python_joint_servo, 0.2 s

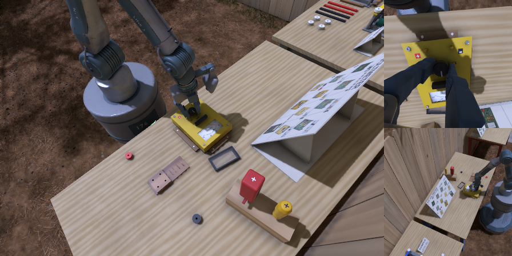R joints -24 13 136 9 28 36, 366 168 67, 3 9 -100, 34 94 9, 30. Torso joints 100. Base. Camera 791 -85 697, -49 25 -84, 62 78 -13
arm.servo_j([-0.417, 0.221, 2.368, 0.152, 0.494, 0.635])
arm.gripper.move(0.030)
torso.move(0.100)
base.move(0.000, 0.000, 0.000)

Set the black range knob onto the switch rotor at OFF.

arm.servo_j([-0.418, 0.230, 2.372, 0.151, 0.481, 0.636])
arm.gripper.move(0.022)
